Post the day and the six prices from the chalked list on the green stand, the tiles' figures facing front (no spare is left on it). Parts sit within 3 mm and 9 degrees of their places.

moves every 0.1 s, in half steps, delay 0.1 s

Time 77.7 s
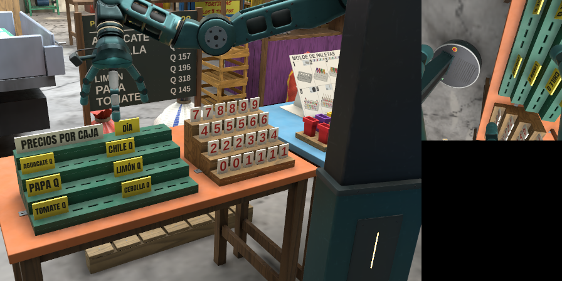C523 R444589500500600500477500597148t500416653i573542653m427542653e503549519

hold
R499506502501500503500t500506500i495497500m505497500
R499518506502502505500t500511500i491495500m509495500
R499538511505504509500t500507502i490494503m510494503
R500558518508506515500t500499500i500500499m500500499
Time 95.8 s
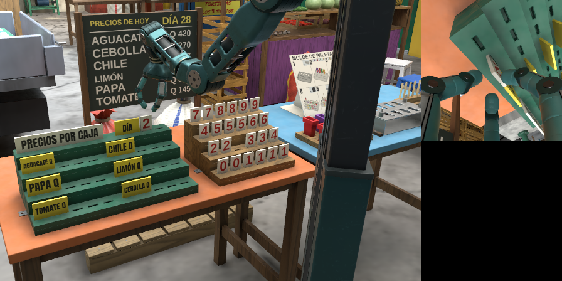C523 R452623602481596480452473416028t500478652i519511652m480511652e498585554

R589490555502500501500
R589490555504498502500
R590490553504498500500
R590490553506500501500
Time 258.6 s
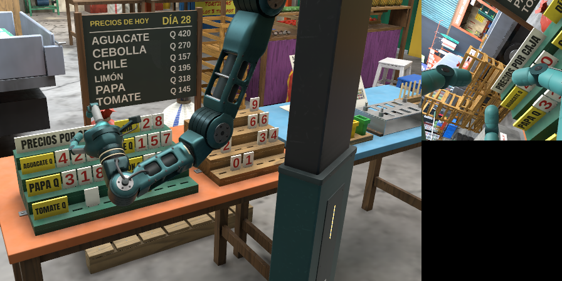C523 R423608513447501585500600499053t500465640i530518641m470518641e502603503

R500472500e495456496
R500482500e497470496
R500492500e498488499
hold
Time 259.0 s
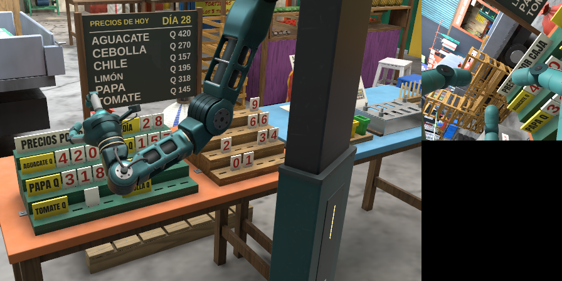C523 R423602513447501585500600499053t500465640i530518641m470518641e501594503

hold
hold
Rt500494505i505503504m495503504
Rt500480512i517510511m483510511
Rt500464512i529517512m471517512
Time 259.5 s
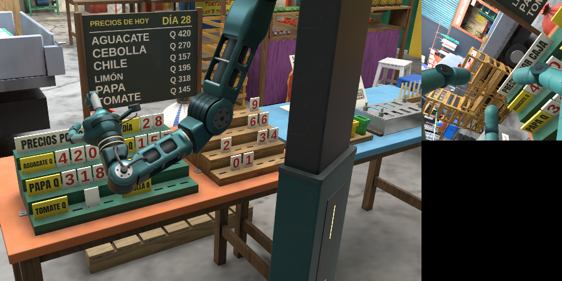C523 R423602513447501585500600499061t500461644i534519643m466519644e501594503

Rt500461506i534520507m466520507
Rt500475501i522513502m478513502
Rt500487498i513508498m487508498
Rt500494499i505503499
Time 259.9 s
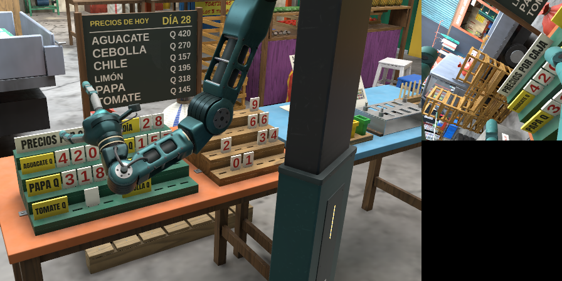C523 R423602513447501585500600499144t500419653i569540654m431540654e501594503

hold
Rt500499500
Rt500506500i498499500m502499500
Rt500513500i493496500m507496500
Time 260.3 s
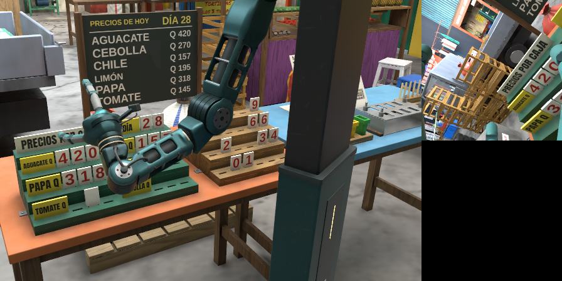C523 R423602513447501585500600499148t500415653i573542653m428542652e501594503

Rt500512500i490494500m510494500
Rt500509500i491495500m510494500
Rt500506500i491495500m510494500
Rt500505500i491495500m510494500
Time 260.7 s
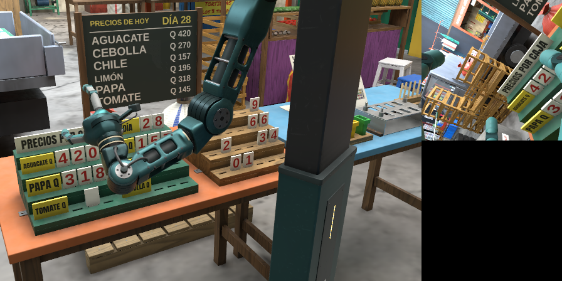C523 R423602513447501585500600499124t500430653i562536653m439535653e501594503

Rt500505500i491495500m510494500
Rt500506500i491495500m510494500
Rt500507500i491495500m510494500
Rt500508500i491495500m510494500
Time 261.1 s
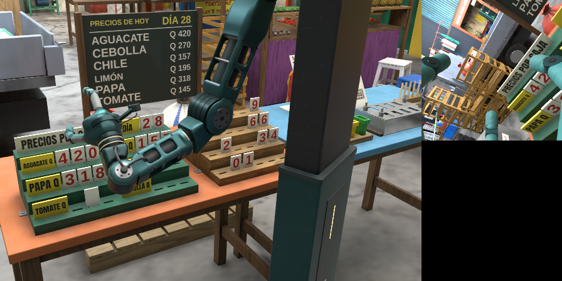C523 R423602513447501585500600499101t500437653i551529653m452528653e501594503

Rt500508500i490494500m510494500
Rt500508500i490494500m510494500
Rt500508500i490494500m511494500
Rt500509500i489494500m511494500
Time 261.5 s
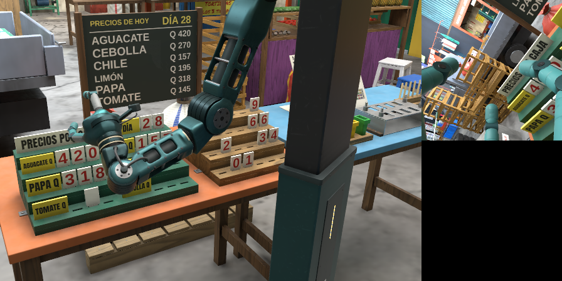C523 R423602513447501585500600499076t500448653i539522653m464521653e501594503

Rt500512500i489494500m511494500
Rt500512500i489493500m511494500
Rt500513500i489494500m505497500
Rt500513499i494497499m504497499
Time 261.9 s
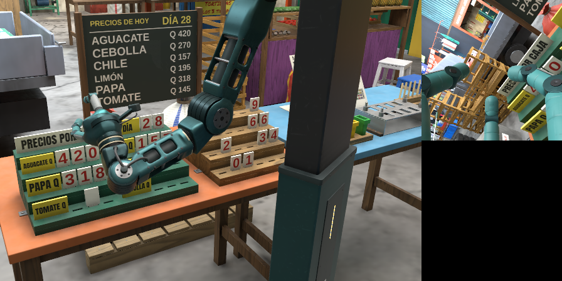C523 R423602513447501585500600499046t500462653i526515653m477513653e501594503

Rt500513499i496498499
Rt500503499i494497498m506496498
Rt500501500i499499500m501499500
hold
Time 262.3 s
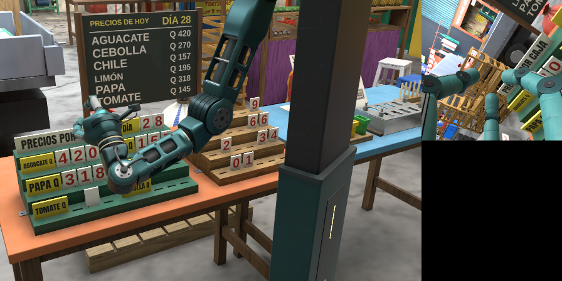C523 R423602513447501585500600499030t500473652i519511652m481511652e501594503

Rt500504499i497498499m502499499
Rt500501500i501500500m499501500
Ri499500500m501500500
Rt500503500i496498499m504498499
Rt500504499i494497498m506497498
Rt500499501i502501501m498501501
Rt500499501i505503502
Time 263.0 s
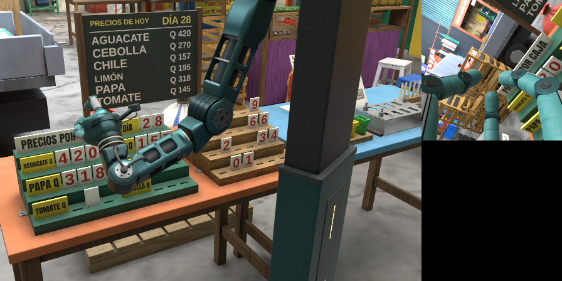C523 R423602513447501585500600499022t500477652i515509651m484509651e501594503

Rm495503502
hold
hold
hold
R496502503495502502500
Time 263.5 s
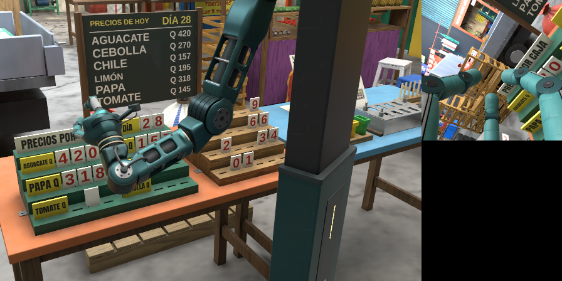C523 R423602513447501585500600499030t500476653i520512653m480512653e501594503

R494508508487502505500
R486516516474504508500
R479524521464506510500
R476534524454506514500
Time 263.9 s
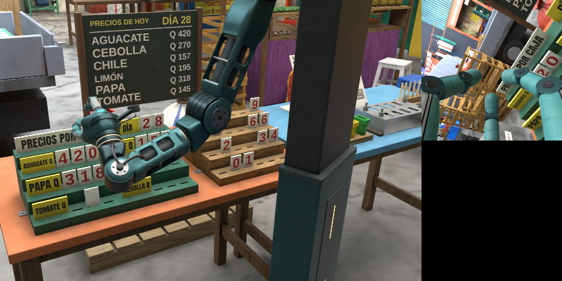C523 R422604515449508585497599489030t500476653i520512653m480512653e499593502

R473542525446508516500
R475548521445510518500
R477552516444514520500
R479554512444514520500
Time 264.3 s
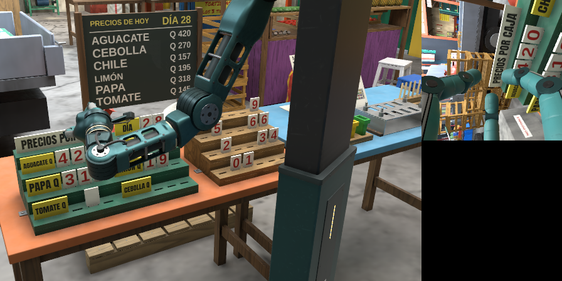C523 R416613520451533581483587455030t500476653i520512653m480512653e494591501

R481552509444516520500
R483554503447518519500
R486554502449520520500
R491554500449524520500
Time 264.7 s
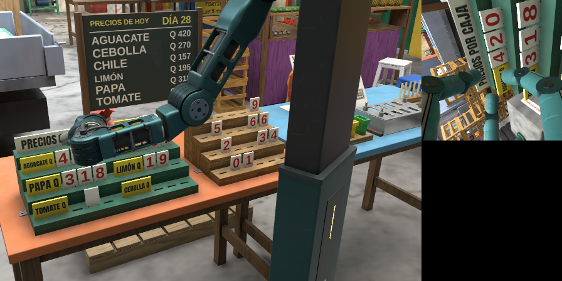C523 R412626522453555569464559428030t500476653i520512653m480512653e488588502

R492550498449526520500
R493548497450530521500
R497546496453532520500
R499542497457536517500
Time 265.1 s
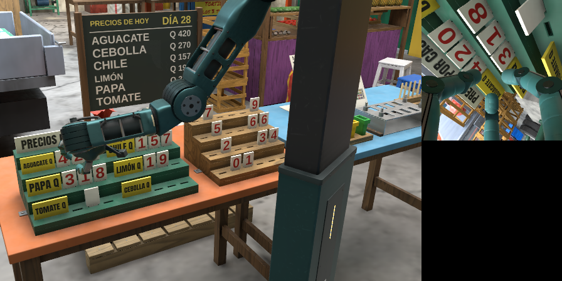C523 R410638521454571554442522422030t500476653i520512653m480512653e484587504

R499538497457538517500
R501532498459540516500
R504530500460542514500
R504526502461546513500
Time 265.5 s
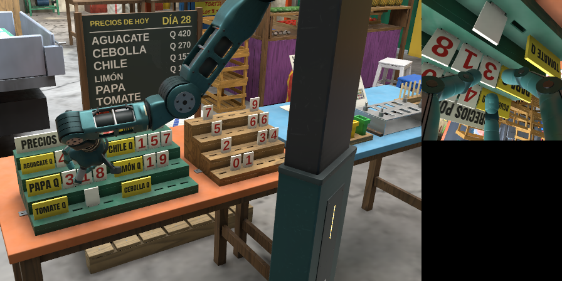C523 R410646520457580543421490440030t500476653i520512653m480512653e482586508

R505522503464546510500
R505518504467548509500
R506516505468550507500
R506512505469550505500
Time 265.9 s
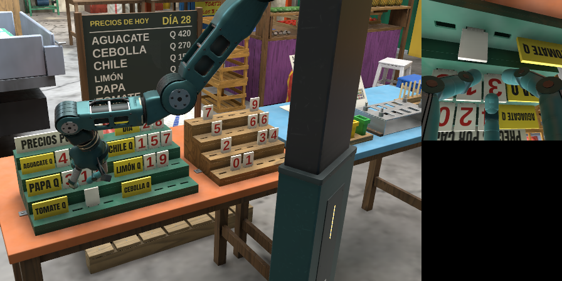C523 R412651520464586535407471476030t500476653i520512653m480512653e479585512

R507508508470550503500
R507506508471552500500
R507502508470552497500
R507498508470552497500
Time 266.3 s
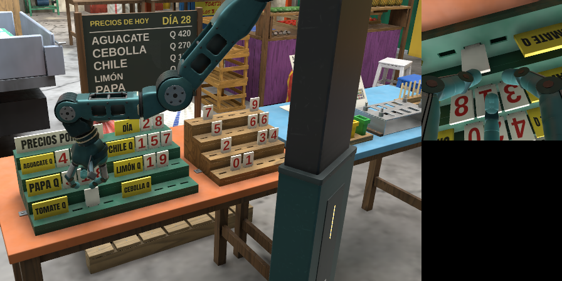C523 R414654521473592527408468520030t500476653i520512653m480512653e477584518

R509498509471550495500
R509496509472550494500
R509492509473550492500
R508490506472548489500
